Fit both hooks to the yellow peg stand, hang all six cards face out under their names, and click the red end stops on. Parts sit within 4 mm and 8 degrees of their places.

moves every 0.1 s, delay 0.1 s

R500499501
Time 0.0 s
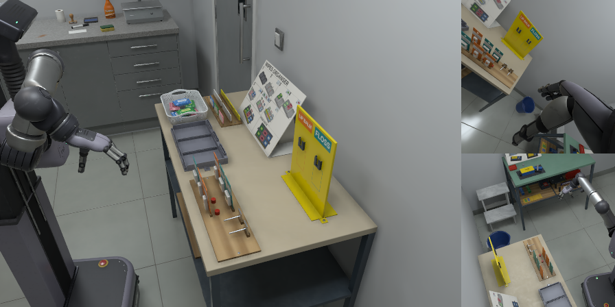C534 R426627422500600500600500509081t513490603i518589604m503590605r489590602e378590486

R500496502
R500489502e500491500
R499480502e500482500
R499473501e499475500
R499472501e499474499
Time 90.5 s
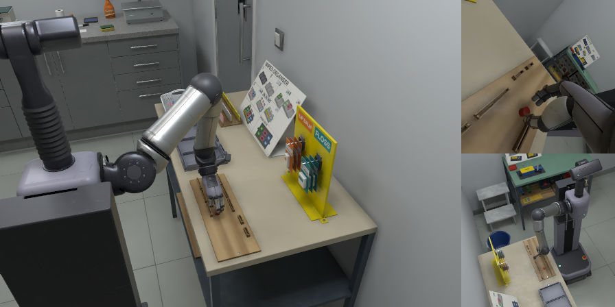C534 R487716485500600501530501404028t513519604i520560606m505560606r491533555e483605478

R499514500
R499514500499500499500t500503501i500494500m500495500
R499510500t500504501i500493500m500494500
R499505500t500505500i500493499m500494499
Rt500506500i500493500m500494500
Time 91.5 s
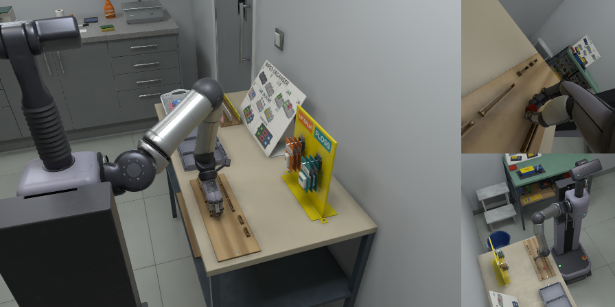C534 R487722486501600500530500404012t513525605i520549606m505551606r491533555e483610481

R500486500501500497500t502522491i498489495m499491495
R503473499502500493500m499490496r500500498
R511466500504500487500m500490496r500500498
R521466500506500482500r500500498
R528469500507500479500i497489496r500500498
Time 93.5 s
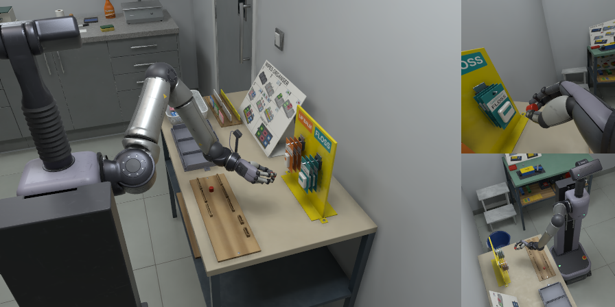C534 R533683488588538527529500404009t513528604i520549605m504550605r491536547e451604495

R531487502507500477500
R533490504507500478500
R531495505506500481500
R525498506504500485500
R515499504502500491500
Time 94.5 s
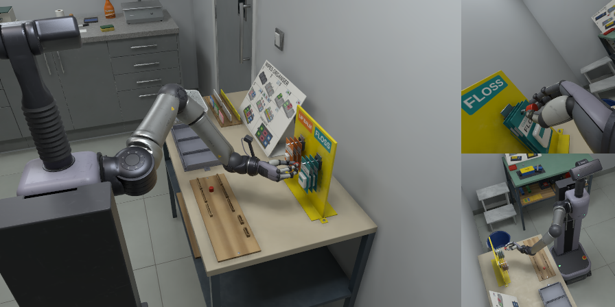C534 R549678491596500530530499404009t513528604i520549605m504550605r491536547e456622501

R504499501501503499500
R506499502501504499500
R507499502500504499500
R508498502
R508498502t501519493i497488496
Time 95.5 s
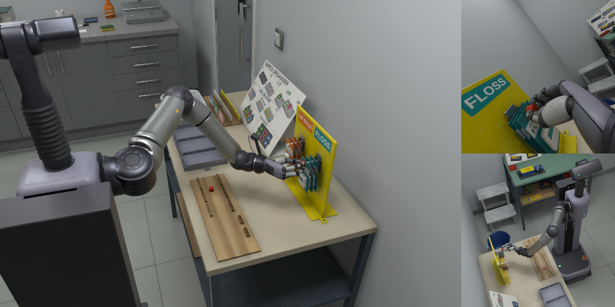C534 R555677492597498525525499403009t513528604i519548606m504550605r491536547e460624500

R498500499
R496500499
R496500499
R496500499
hold
hold
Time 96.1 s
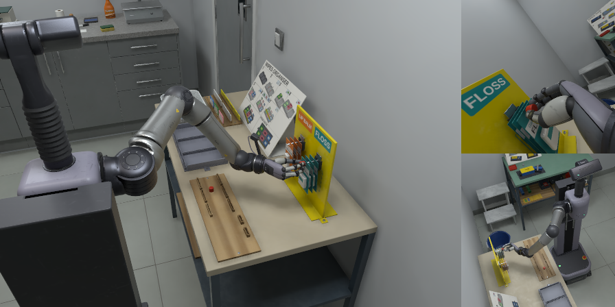C534 R554678492597498525525500403010t513527604i520549606m504550605r491536547e460624501

R498499499t500510497i499494498m501495498
Rt500499500i500499500m500499500
Rt500499500i500501500m500501500
R495499499t500498500i500503500m499503500
R485499496t500497499i500504499m500504499
R472499494500500502500t500493499i500510499m500508499r500499502
R462501498498500508500t500494500m501507500r500498505
R458505505496500515500i500506500r500498505
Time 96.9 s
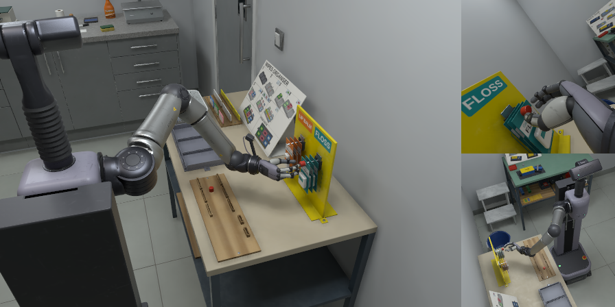C534 R549678491597500525525500403023t513521604i520557605m504557605r491535548e457622501

R459508511495499520500i500501500r500499505
R463510514494499522500r500500504
R465511515494499522500t500501500
R465511516494499522500
R465510516494499522500
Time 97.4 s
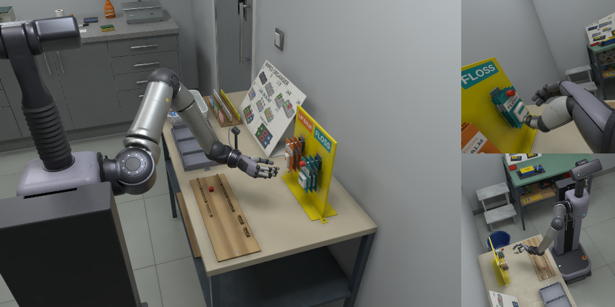C534 R532683496592530525526499404028t513519604i520560605m505560605r491534555e451609497

R465510516494500523500
R466511516494500523500
R466511517494499523500
R467511517494499523500
R466511517494499523500
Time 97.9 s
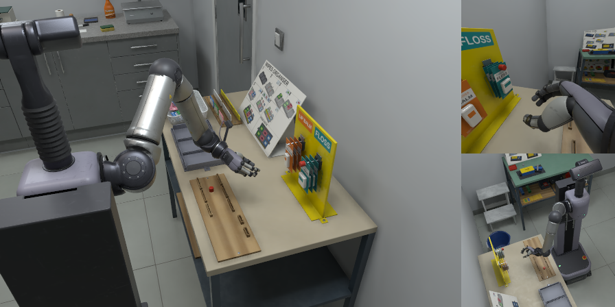C534 R516689503576561521527500404028t513519604i520560605m505560605r491534555e455599491

R466512516494499522500
R466512516494499522500
R467512516494499522500
R467512516494500523500
R467512516494500523500
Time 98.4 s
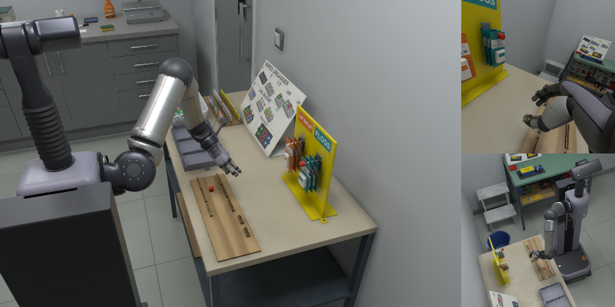C534 R501695510551584515528500404028t513519604i520560605m505560605r491534555e462597486

R468513516494499523500
R469515514494499523500
R470519512494499522500e514520506
R472527508494500522500e513526509
R476534503494500521500
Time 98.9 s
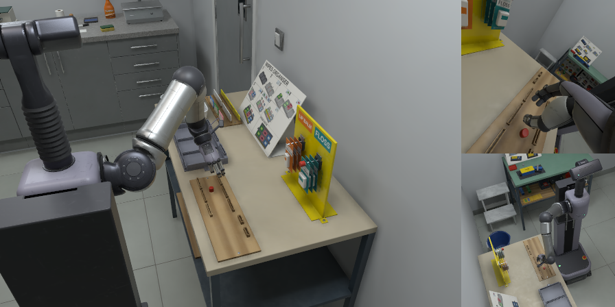C534 R487703516520598506529500404028t513519604i520560605m505560605r491534555e470603487

R483536499495500517500
R490532498497500511500
R495521498
R497510498
hold
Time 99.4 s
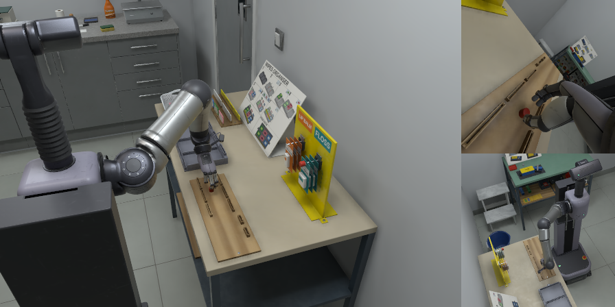C534 R481716516501600500529500404028t513519604i520560605m505560605r491534555e474615491

R499500499
hold
hold
R499505499
R499510499500500501500
R499513500500499501500
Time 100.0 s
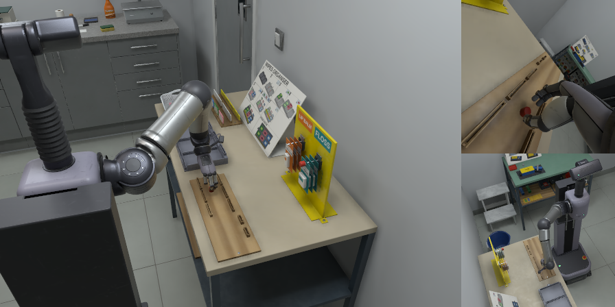C534 R480717516501600501529500404028t513519604i520560605m505560605r491534555e474616491

R498513500t500504500i500496500m501496500
R498509500m501495500
R499505499t500504500i500496500m500495500
R499501500500500500500t500504500i500495500m500495500
R499500499m500495500
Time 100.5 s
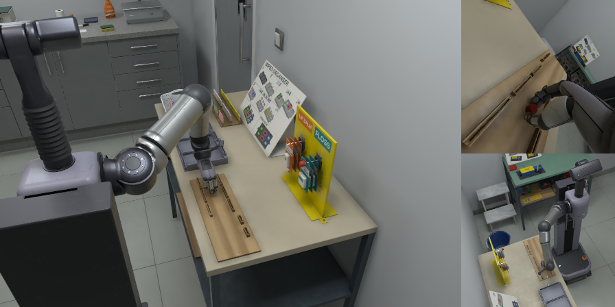C534 R480722516500600501530501405019t513523604i520555605m505555605r491534555e474619493

Rt500504500i500495500m500495500
Rt500504500i500495500m500494500
Rt500499500i500495500m500500499
R500497499t500505498i500498499m500497498
R501486500501500497500t501514496i499496498m499494497r500500498
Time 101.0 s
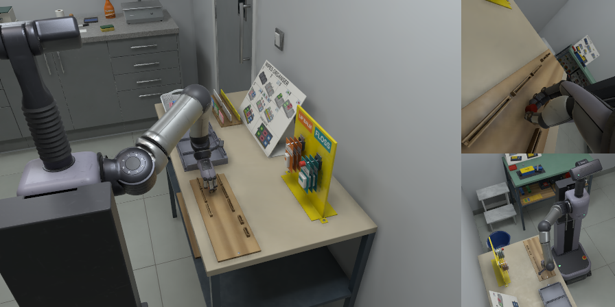C534 R480722516500600500530500405013t513524605i520549606m506550605r491534555e474620493

R503473499502500493500t502521493i498494497m499492497
R510466499504500487500t501515495i499494498m499493497r500500498
R518466498506500481500i499493498m500492497r500500498e486470494
R525469498507500478500r500500498e482473497
R528471499507500477500t501515495i498491497m500491496r500500498e480477498
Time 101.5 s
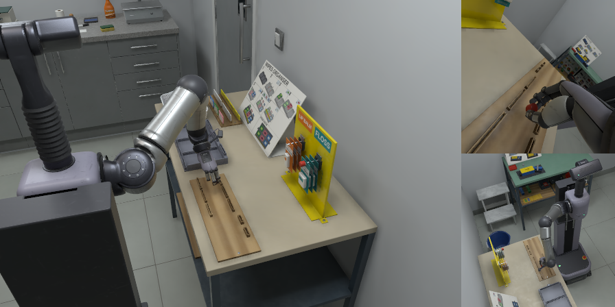C534 R485711516516599506530501405010t513528604i520550605m505550605r491534552e472611490

R529473499507500477500t501518493i498491496m500490495r500500498e480481499
R529474499507500477500t501520493i498490496r500500498
R529475498507500477500m499490495r500501498
R529476499507500477500r500501498
R529478499506500477500r500501498
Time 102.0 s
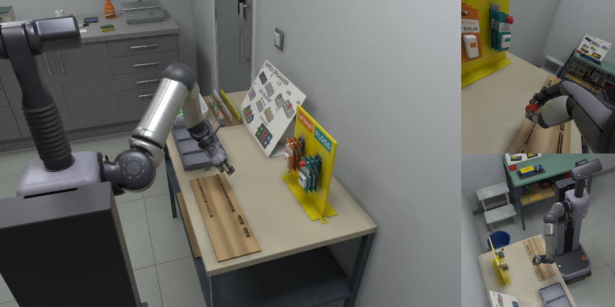C534 R499699516548586516530501405010t513527604i520550605m505549605r491535549e463602490

R529479499507500477500
R528480499507500477500
R528480499507500476500
R528481499507500476500
R529482499507500477500
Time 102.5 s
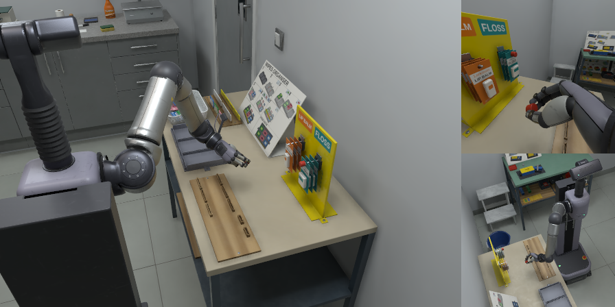C534 R513690516574563524530500405009t513528604i520550605m505549605r491535547e455602492

R529483499507500477500
R529483499507500477500
R529484500507500477500e487524514
R529484500507500477500
R531487502507500477500
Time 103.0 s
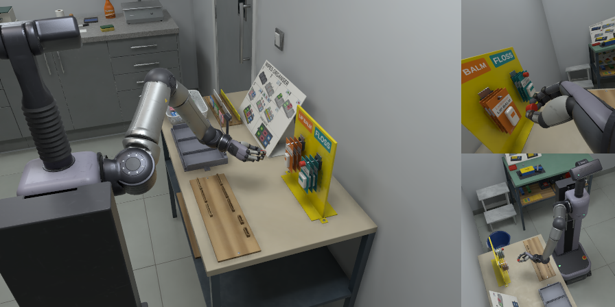C534 R527682517591532528530500405009t513528604i520550605m505549605r491535547e449609498

R532490504507500478500
R531494505506500481500
R525497505505500485500
R516499503503500491500
hold
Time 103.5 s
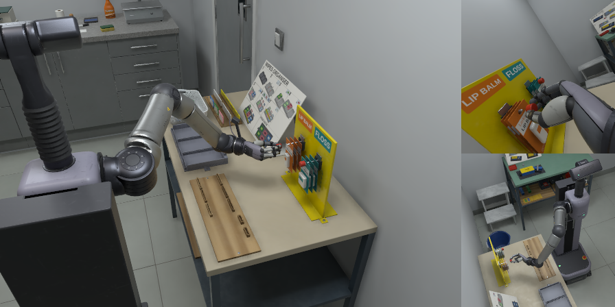C534 R539678519595504530530500404009t513528604i520550605m505549605r491535547e450623503

hold
R499499499500499499500
hold
hold
R499499499500500500500
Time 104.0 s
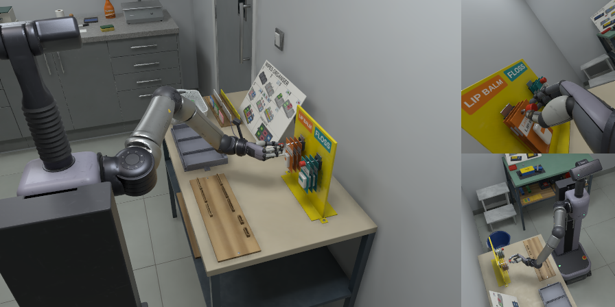C534 R541678519595500530530500405009t513528604i520550605m505549605r491535547e451625503

R501499499
R505499500
R508499501
R509499502
R508499502
R507498502
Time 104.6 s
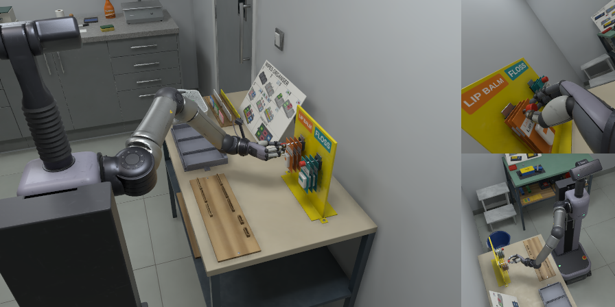C534 R543678520595500530530500405009t513528604i520550605m505549605r491535547e452626503

R507498501
R507499501
R505499501
hold
R501499500
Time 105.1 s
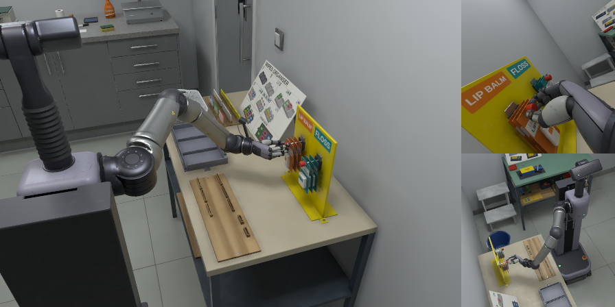C534 R546678521595500530530500405009t513528604i520550605m505549605r491535547e455627503

R499500499
R497500498
R496500498
R496499498
Rt500520492i498489496m500491496r500501499
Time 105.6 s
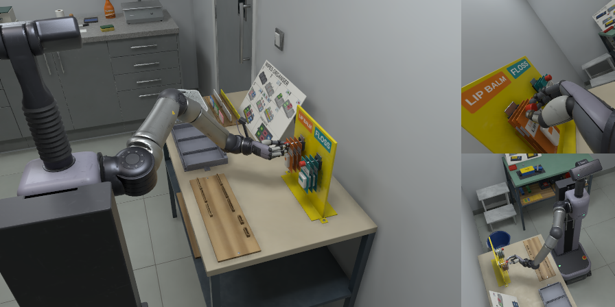C534 R546678521595500530530500405009t513528604i520550605m505549605r491535547e454627503

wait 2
R498499498t500510497i499495498m500495498
R499499499t501500500i499500500m500499500r500499501
Rt500499500i500502500m500501500
R496499498t500498500i500503500m500503500
R488499496t500497500i500503500m500504500
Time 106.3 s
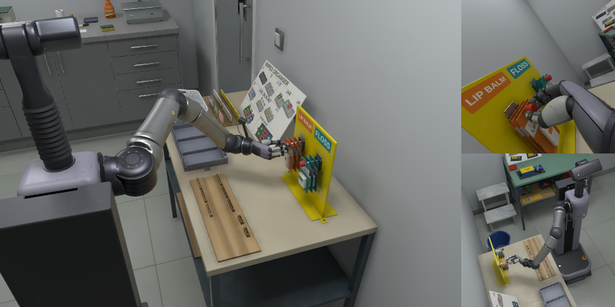C534 R546678520595500530530500405013t513525605i520552605m505551606r491536547e454627503

R477497492t500493500i500507500m500508500r500500502
R466493485499500504500r500499504
R459489478497500509500t499498500i500503500m500503500r500498505e472463494
R456485473496500513500t499493500i500509500m500508500r500499505
R458484472495501515500t500485500i500516500m500516500
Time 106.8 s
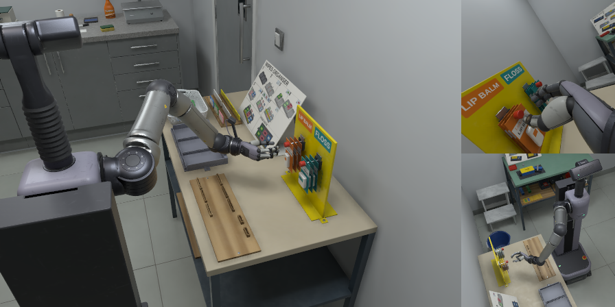C534 R536677516595505531531500405027t513519605i520558605m505559606r491534551e447620502

R466486476496501514500t500483500i500518500m500518500r500500502
R475489481497501511500
R486493489498501507500m500505499r500500501
hold
hold
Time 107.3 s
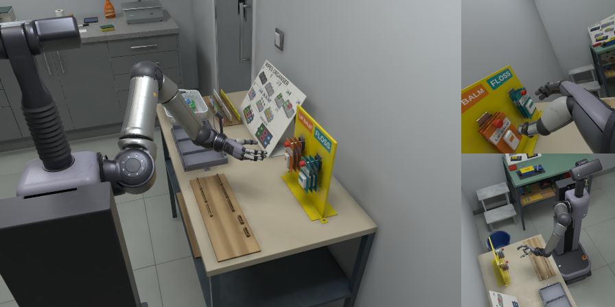C534 R522672507593524529530500405063t513502605i520578605m505577605r491534555e440603495

hold
hold
hold
hold
hold
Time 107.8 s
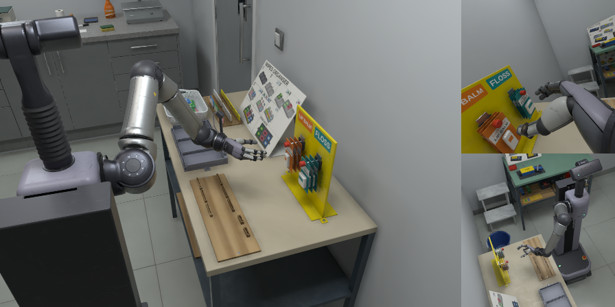C534 R522672507593524529530500405064t513501605i520578605m505577605r491534555e441602495

hold
hold
hold
hold
hold
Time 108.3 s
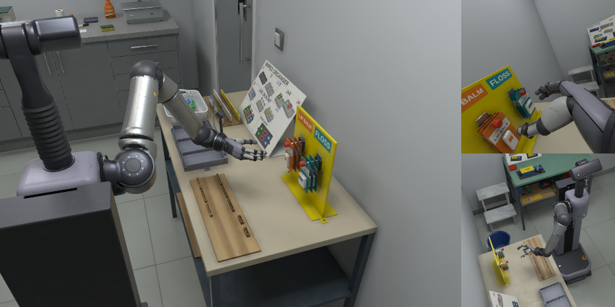C534 R522672507593524529530500405064t513501605i520578605m505577605r491534555e441602495

done
